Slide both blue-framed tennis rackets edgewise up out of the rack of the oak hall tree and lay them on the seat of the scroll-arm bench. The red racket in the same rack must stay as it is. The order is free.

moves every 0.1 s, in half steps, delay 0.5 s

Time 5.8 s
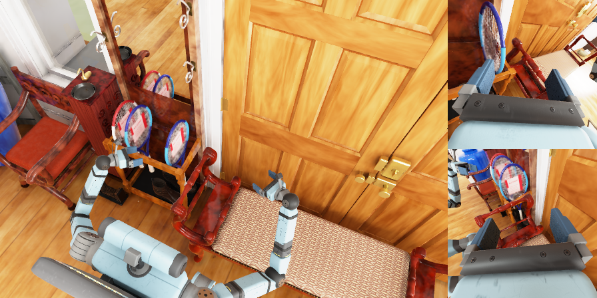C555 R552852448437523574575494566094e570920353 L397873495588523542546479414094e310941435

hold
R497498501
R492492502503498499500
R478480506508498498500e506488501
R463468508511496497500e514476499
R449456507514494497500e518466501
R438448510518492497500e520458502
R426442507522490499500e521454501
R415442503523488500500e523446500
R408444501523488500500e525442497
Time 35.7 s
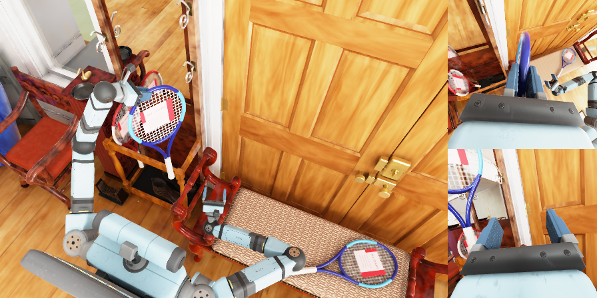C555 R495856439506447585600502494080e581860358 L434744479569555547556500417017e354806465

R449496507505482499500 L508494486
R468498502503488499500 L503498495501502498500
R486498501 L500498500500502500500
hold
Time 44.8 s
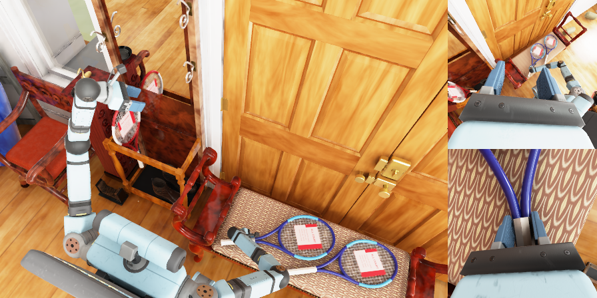C555 R554990423566575505508500400033e571904349 L432723453578556529535500406061e354788453

hold
R500496500
hold
R500496500
hold
hold
R500498500500500496537
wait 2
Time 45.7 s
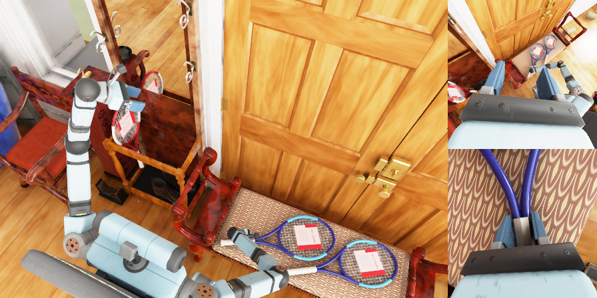C555 R554991422566575505508500400033e571904349 L432723453578556529535500406061e354788453

R500500500
R500498500
R498490499
R494478499501500498503
R488462500
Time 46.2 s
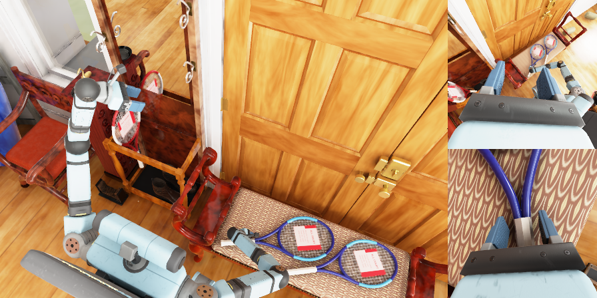C555 R554991422567574505508500400067e571904349 L432723453578556529535500406061e354788453

R484446500501498498506e512476503
R481428500500498496500
R479416499500498496500
R482410499500498496500
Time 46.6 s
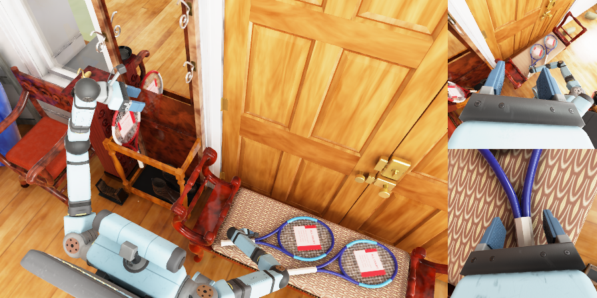C555 R553989422567574505508500400070e571904349 L432723453578556529535500406061e354788453

R484408500500498496503
R486408501500498496500
R488410500500500496500e514462504
R489422498500500496500
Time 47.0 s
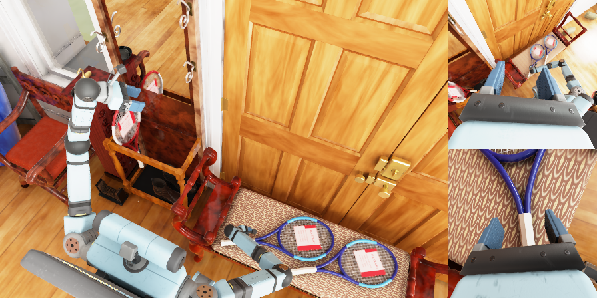C555 R549973422569572507509501400076e575898349 L432723453578556529535500406061e354788453

R490436501
R493456500501500498500
R497472501
R500486500499500497500
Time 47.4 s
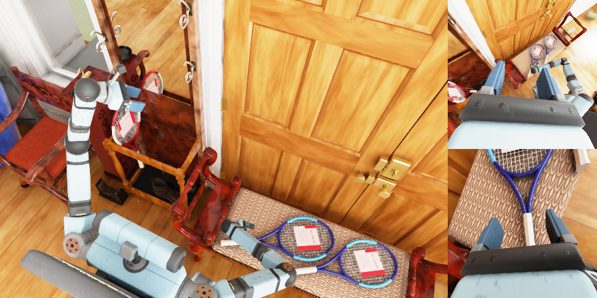C555 R546955422571570508511501401079e577892348 L432723453578556529535500406061e354788453

R500496500
hold
R500502500
hold
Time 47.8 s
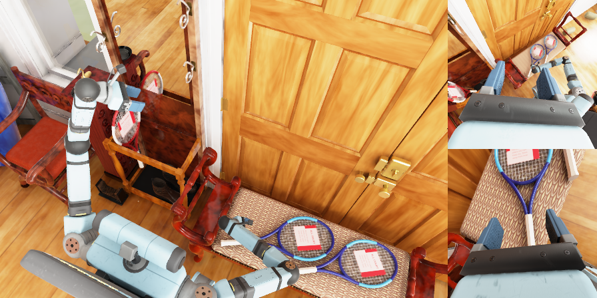C555 R544943422572568509511502401079e579887349 L432723453578556529535500406061e354788453

hold
R500502500
hold
R500502500
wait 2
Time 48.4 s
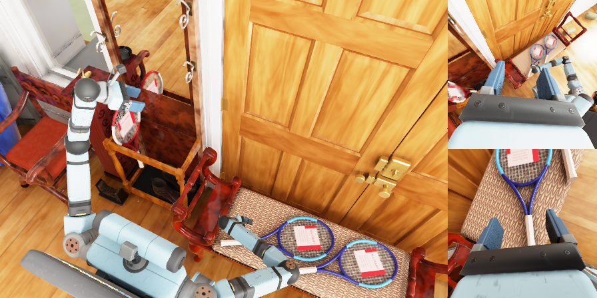C555 R544942422573568509511501401079e579886349 L432723453578556529535500406061e354788453

hold
hold
hold
hold
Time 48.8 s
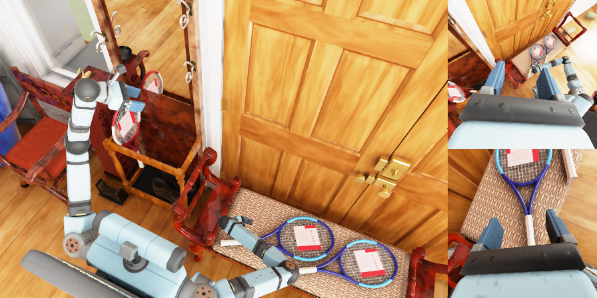C555 R544942422573568509511501401079e579886349 L432723453578556529535500406061e354788453

hold
hold
hold
hold
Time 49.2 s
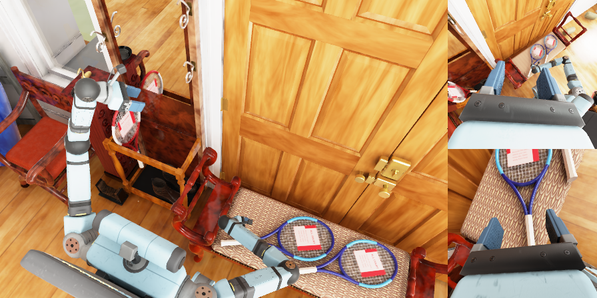C555 R544942422573568509511501401079e579886349 L432723453578556529535500406061e354788453

hold
hold
hold
hold
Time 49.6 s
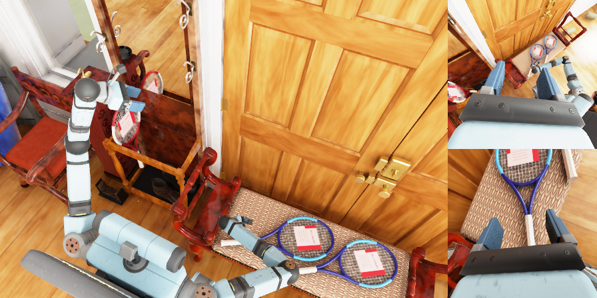C555 R544942422573568509511501401079e579886349 L432723453578556529535500406061e354788453

done
